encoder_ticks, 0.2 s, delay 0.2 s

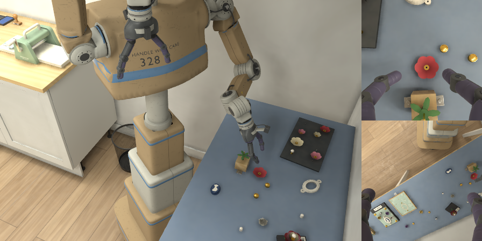R joints 166 7 -127 88 -84 75 58, 299 -175 608, 0 0 -100, 0 100 0, 126, tips 0 -74 146, 0 74 147. L joints 24 22 -63 98 51 -93 133, 412 243 107, 39 26 -88, 55 -84 0, 57, tips 0 37 147, 0 -37 147. Torso joints 749. Base. Camera 1043 -509 1148, -63 38 -68, 52 85 0
3934,2123,600,3049,1092,2897,2704,126,0,-74,146,0,74,147,2318,2293,1331,3165,2626,985,3557,57,0,37,147,0,-37,147,749,0,0,2048

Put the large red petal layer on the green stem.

3934,2124,600,3050,1092,2897,2704,126,0,-74,146,0,74,147,2222,2151,1567,2995,2533,1155,3429,68,0,43,146,0,-42,147,749,0,0,2048
